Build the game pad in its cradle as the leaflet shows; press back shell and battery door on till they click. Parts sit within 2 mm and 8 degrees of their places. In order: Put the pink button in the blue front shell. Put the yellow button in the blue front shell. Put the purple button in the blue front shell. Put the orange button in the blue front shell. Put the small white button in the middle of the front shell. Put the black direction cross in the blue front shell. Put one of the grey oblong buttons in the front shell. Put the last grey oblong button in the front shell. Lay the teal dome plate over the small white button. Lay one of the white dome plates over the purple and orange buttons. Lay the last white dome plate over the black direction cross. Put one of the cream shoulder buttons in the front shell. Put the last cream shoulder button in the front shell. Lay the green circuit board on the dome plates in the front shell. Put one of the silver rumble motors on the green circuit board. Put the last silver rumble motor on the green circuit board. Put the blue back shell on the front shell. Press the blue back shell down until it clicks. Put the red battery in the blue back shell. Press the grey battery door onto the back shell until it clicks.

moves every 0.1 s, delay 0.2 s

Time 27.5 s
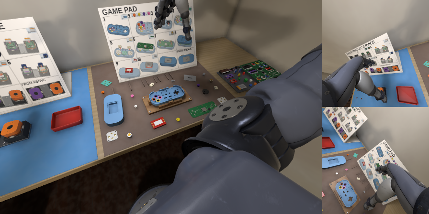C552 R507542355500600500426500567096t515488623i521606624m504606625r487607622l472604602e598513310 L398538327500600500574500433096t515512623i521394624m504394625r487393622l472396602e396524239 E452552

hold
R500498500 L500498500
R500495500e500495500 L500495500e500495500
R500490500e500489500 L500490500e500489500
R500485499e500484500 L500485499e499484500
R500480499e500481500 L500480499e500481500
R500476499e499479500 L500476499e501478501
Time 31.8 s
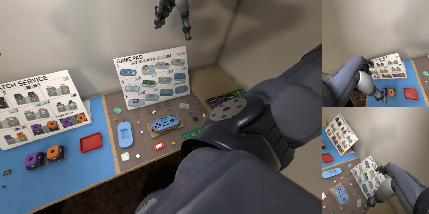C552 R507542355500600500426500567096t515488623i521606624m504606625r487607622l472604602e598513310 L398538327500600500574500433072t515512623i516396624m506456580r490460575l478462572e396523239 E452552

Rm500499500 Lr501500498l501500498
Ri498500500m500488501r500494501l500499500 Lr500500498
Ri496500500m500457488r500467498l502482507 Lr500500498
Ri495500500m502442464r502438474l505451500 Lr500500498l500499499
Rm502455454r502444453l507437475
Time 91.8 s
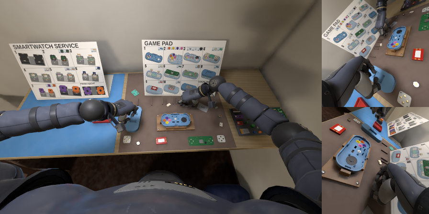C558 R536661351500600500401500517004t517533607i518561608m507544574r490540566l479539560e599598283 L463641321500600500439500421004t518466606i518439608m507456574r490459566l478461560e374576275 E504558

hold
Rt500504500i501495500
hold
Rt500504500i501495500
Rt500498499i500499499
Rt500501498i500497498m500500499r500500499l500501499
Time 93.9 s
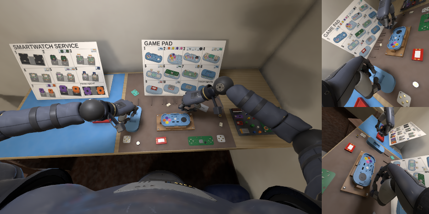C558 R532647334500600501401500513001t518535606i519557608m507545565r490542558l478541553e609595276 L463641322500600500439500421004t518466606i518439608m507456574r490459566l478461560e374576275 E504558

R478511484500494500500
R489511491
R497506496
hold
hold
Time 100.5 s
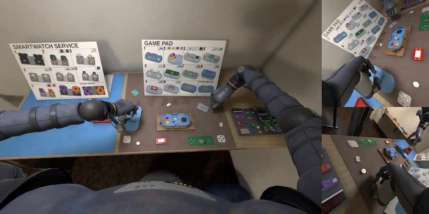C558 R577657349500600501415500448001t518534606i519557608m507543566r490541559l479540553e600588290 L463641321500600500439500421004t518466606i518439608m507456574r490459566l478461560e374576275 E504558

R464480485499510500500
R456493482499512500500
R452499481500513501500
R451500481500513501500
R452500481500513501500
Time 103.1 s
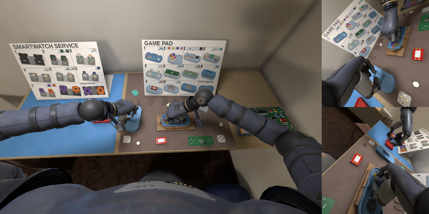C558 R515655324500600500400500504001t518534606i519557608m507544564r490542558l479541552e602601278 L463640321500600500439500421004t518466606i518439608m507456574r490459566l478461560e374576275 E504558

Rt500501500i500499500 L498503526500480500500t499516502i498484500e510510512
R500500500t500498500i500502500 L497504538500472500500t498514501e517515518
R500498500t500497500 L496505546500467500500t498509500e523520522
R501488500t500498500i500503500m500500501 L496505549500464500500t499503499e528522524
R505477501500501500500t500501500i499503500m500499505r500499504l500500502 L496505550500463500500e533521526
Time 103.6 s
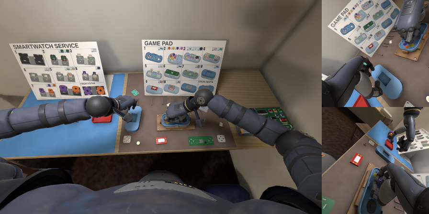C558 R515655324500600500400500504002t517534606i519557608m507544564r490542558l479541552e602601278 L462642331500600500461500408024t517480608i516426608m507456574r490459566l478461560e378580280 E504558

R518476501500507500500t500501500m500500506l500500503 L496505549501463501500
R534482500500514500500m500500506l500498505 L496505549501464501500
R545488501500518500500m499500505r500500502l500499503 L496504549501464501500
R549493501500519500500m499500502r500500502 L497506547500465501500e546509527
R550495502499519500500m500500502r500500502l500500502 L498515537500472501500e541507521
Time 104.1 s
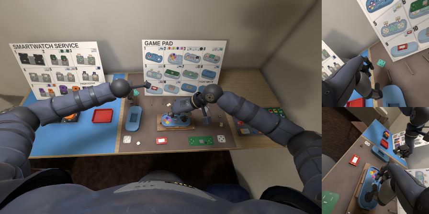C558 R523646324500600500401500514004t517533606i518561608m507544570r490541561l478541555e609597274 L460645358501600500527500404028t516482607i516423608m507456574r490459566l478461560e397591293 E504558

R550496502500519500500m500500502r500500502 L498523525501481501500
R549496501500519500500r500500502 L498527512501490500500
R549495500500519500500r500500502 L499524503
R549495501500519500500l501499501 L499515500
R547495502500519500500r500499501
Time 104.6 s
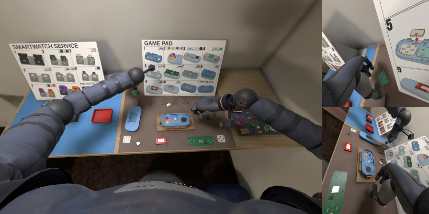C558 R550643325500600500413500549004t517533606i518561608m506543574r490541564l478540558e625586257 L458654375500600500566500425028t516482607i516423608m507456574r490459566l478461560e415596302 E504558

R539497502500515500500
R528498501500511500500
R515499501
R504499500500502499500
hold
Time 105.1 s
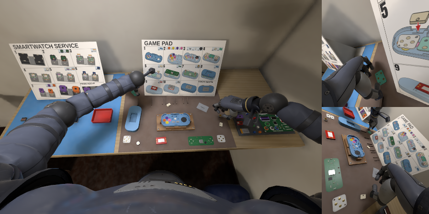C558 R572641326500600500431499573004t517533606i518561608m506543574r490540566l479539559e633575246 L458657375500600500566500425028t516482607i516423608m507456574r490459566l478461560e416597301 E504558

hold
L501507501
L503514501
L503515501
L501510501
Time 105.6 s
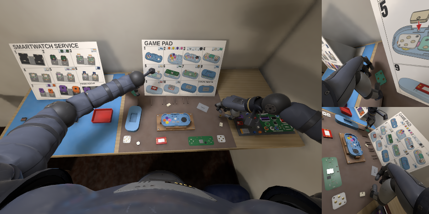C558 R573640326500600500433500574004t517533606i518561608m506543574r490540566l479539559e634574245 L458659376500600500566500425028t516482607i516423608m507456574r490459566l478461560e416598301 E504558

R500500500 L500505500
hold
hold
Lt501495500i501504500
Li501505500
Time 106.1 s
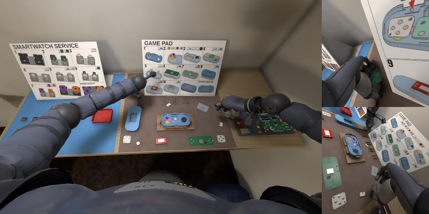C558 R573640326500600500433500574004t517533606i518561608m506543574r490540566l479539559e634574245 L459663376500600500566500425028t516482607i516423608m507456574r490459566l478461560e419599301 E504558

Li501505500
Lt500501500i500501500
Lt500499499i500503499r500500499l501500499
Lt500496498i500505498m500500497r500500497l501500497
Lt500494498i501506498
Lm500500497r500500497
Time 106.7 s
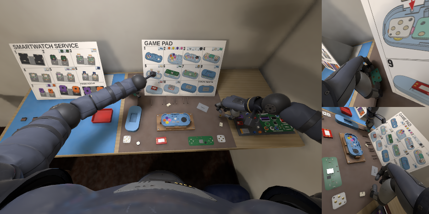C558 R573640326500600500433500574004t517533606i518561608m506543574r490540566l479539559e634574245 L459663376500600500566500425024t516480607i517426608m507456574r490459565l478461560e419599301 E504558

Lt500493498m500500497r500500497l501500497
Lm500500497
Lm500500497r500500497
L500498500m500500497r500499497l500500498
L500486500
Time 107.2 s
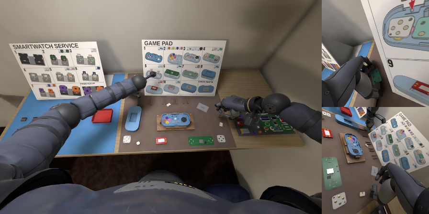C558 R573640326500600500433500574004t517533606i518561608m506543574r490540566l479539559e634574245 L459663376500600500566500425024t516480607i517426608m507456569r490459561l479461555e419599301 E504558

L501472499m500500497r500499497l500499498e492489505
L507467493500505500500
L515471486500512501500
L522482481499523500500m500499498r499499499l500499499
L528492477499534500500
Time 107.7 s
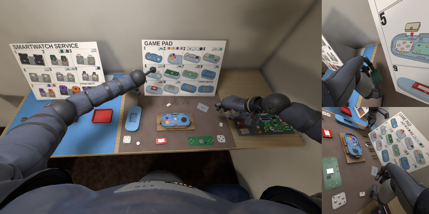C558 R573640326500600500433500574004t517533606i518561608m506543574r490540566l479539559e634575245 L461654375500600501564500423024t516480607i517426608m507456565r490459557l479460552e415596302 E504558

L531499473500539500500e480494494
L534500471500539500500
L536500470499539500500
L537500469499540499500
L537501469500540499500e493492501
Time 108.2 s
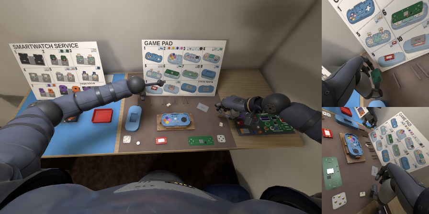C558 R573640326500600500433500574004t517533606i518561608m506543574r490540566l479539559e634574245 L476649362499600500510500400024t516480607i517426608m507455563r490458556l478459551e407593300 E504558

L537500469500540499500e498490506
L536500470499540499500e502489509
L536500470499540499500e507488512
L537500470500539499500e513486516
L537500470500539499500e519485519
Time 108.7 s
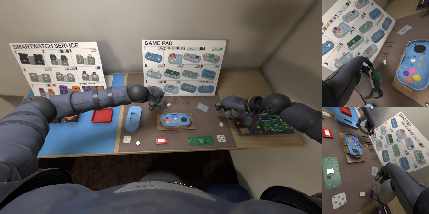C558 R573640326500600500433500574004t517533606i518561608m506543574r490540566l479539559e634574245 L496649345499600500439500421024t516480607i517426608m507455563r490458556l478459551e405589301 E504558

L534500473499540500500e523484520
L530501476499537500500e525485519
L523507482500525499500
L515512488500513499500
L507509494
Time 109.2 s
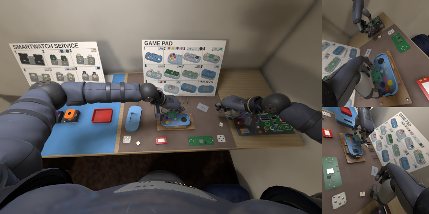C558 R573640326500600500433500574004t517533606i518561608m506543574r490540566l479539559e634574245 L514649329499600500402499482024t516480607i517426608m507455563r490458556l478459551e415581311 E504558

L502503498
L500501500
hold
hold
L499503500500501500500
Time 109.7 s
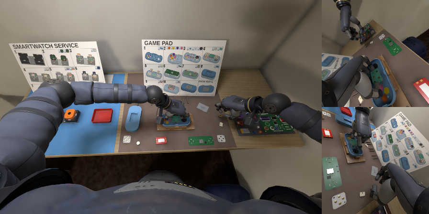C558 R573640326500600500433500574004t517533606i518561608m506543574r490540566l479539559e634574245 L519652326500600500400500493024t516480607i517426608m507455563r490458556l478459551e419582312 E504558

L498505500500502500500
L499506500
L500505500
L500503500
hold
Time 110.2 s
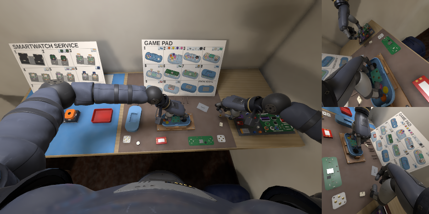C558 R573640326500600500433500574004t517533606i518561608m506543574r490540566l479539559e634574245 L518654326500600500400500495024t516480607i517426608m507455563r490458556l478459551e419583312 E504558

hold
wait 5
R501502491500508500500t500496500i500503500 Lt501495499l500499500
R503505482500517500500t499488500i499512500 Lt500498500i500502500
R503507473500524500500t499489500 Lt500501500i500499500l500501500
R503508468500529500500t499492500i499508500e503493477 L499498500t499502500i500498500l500501500
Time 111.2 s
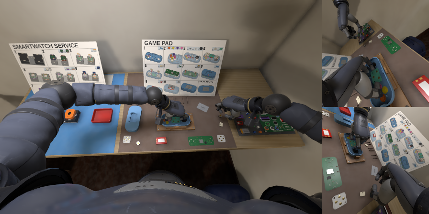C558 R574641325501600500436500577005t517532606i518562608m506543574r490540566l479539559e634574244 L518655326500600500400500495025t516480607i517426608m507455563r490458556l478459551e420584311 E504558

R503509466500532500500 L498487500t498502500
R503510468500533500500 L495474500500499500500t500502500m500501503r500501502l501500502
R503517476501526500500 L479474498500491500500t500501500m500501506r500501504l502502503
R502525483501517500500 L461482496499482500500t501500500r501503505l501501505
R500527490500509500500 L449489496500476500500i499500500m500500506r500501506l500501503
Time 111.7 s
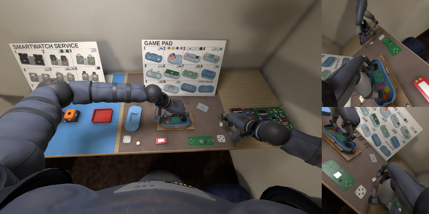C558 R575645308500600500484500599022t516521606i517573608m506544574r490540566l479539559e636570233 L517650326500600500400500494027t515482607i517425608m507455563r489458557l478459552e417581312 E504558

R499524496 L445493495500475500500m499500506l500500502
R499515500 L444494495500475500500r500499503l500500502
L445495495499475501500r500500502e456494463
R501500500 L445495495499474501500m500500501r500500502l501500502e460490462
L446495495500475500500e464489460
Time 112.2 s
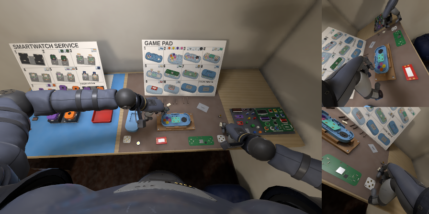C558 R576657304500600500500500600022t516521606i517573608m506544574r490540566l479539559e633579229 L491643324501600500411501454027t516482607i516425608m506456573r490460564l478461557e392580297 E504558

L454496495500479500500l501500502e471489465
L465497496500484500500l500500501e481489475
L481498499500491501500e490493487
L494500500
hold
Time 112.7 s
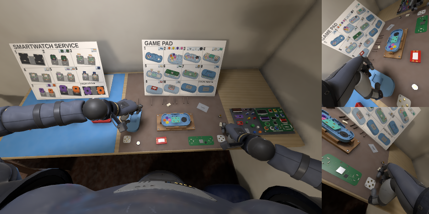C558 R576657304500600500500500600022t516521606i517573608m506544574r490540566l479539559e633579229 L465640322501600500437501422027t516482607i516425608m506456574r490460566l479461559e375574278 E504558

hold
R498507501
R496514502
R497514501
R499510500
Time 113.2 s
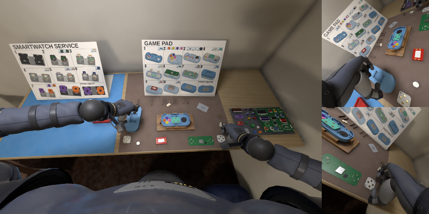C558 R576659304500600500500500600022t516521606i517573608m506544574r490540566l479539559e632580229 L463641321500600500439500421027t516482607i516425608m506456574r490460566l478461559e374573277 E504558

R500506500
hold
hold
hold
Rt501505500i501495500
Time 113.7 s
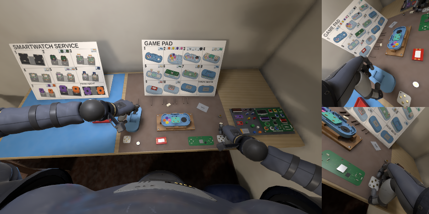C558 R575663304500600500500500600022t516521606i517573608m506544574r490540566l479539559e630584229 L463641321500600500439500421027t516482607i516425608m506456574r490460566l478461559e374573277 E504558

hold
Ri500495500
Rt500499500i500499500
Rt500501499i500497498m500500499r500500499l500500499
Rt500504498i501494497m500500497r500500497l500500497
Rt500506498
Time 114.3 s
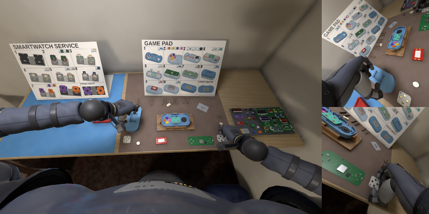C558 R575663304500600500500500600018t517523607i517570608m506544574r490540566l479539559e630584229 L463641321500600500439500421027t516482607i516425608m506456574r490460566l478461559e374573277 E504558

Rm500500497r500500497
Rt500507498i501493498m500500497r500500497l501501497
Rm500500497
Rm500500497r500500497
Rm500500497r500500497l500500498
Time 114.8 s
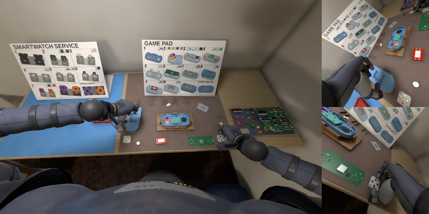C558 R575663304500600500500500600018t517523607i517569608m506544570r490540562l479539556e630584229 L463641321500600500439500421027t516482607i516425608m506456574r490460566l478461559e374573277 E504558

hold
R500493500m500500497r500501498l500500498
R500479500
R492469503
R478466507m500501498r499501499l500501499
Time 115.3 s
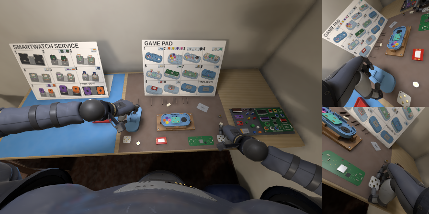C558 R575662304500600500500500600018t517523607i517569608m506544566r491540558l479540553e631584229 L463641321500600500439500421027t516482607i516425608m506456574r490460566l478461559e374573277 E504558

R465474511
R455488515499499500500
R449497517r500501499l500501499e465554528
R448500517e459550531
R448500517e456544531
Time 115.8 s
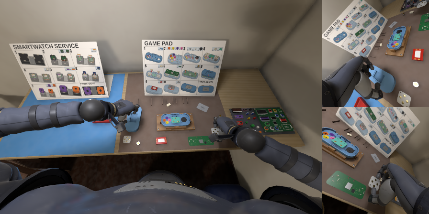C558 R561649309500600500500500600019t517523607i517569608m506545563r490541557l478541551e626593235 L463641321500600500439500421027t516482607i516425608m506456574r490460566l478461559e374573277 E504558

R448500517
R448500516
R449500516501499500500
R449500517
R449500517e452513529
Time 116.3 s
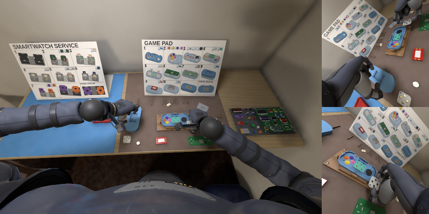C558 R533649318500600499499501600019t517523607i517569608m506545563r490542556l478542551e602615252 L463640321500600500439500421027t516482607i516425608m506456574r490460566l478461559e374573277 E504558

R457504513e461507523
R471511509500500500500
R485513505
R495507501
hold
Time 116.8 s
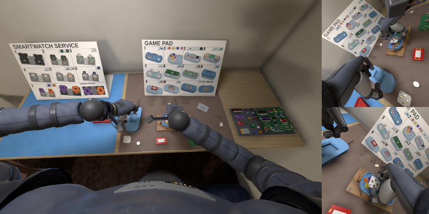C558 R509651325501600500499500600019t517523607i517569608m506545563r490542556l478542551e580622264 L464640321500600500439500421027t516482607i516425608m506456574r490460566l478461559e374573277 E504558

hold
hold
R500503501
R501506501500501500500
R501506500
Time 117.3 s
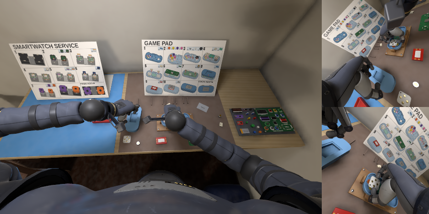C558 R508653326500600500498500600019t517523607i517569608m506545563r490542556l478542551e578622264 L463640321500600500439500421027t516482607i516425608m506456574r490460566l478461559e374573277 E504558

R500504500
R500502500
hold
hold
Rt500503499i501496499 L498506494500510500500t500498500i500501500
